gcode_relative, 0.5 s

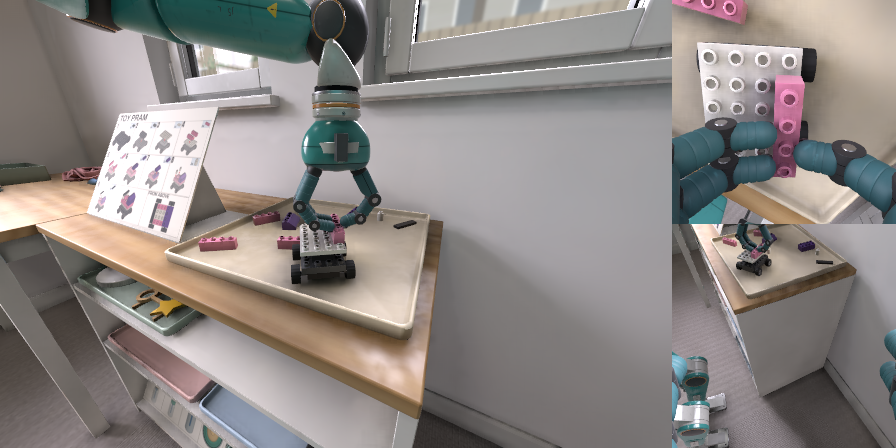R 363 -304 294, 22 82 -52, 97 -23 5, 126, tips 0 -75 146, 12 74 147, -12 74 147. L 416 248 80, 1 0 -100, 73 -68 0, 10, tips 0 14 129, 12 -12 130, -12 -12 131. Base. Head 38 22. Camera 171 57 211, 73 57 -37, 62 -79 0

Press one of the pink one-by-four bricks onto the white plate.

T2 G91 G1 X0.5 Y-0.6 Z-2.8 A0.0 B0.0 C0.0 S0.0
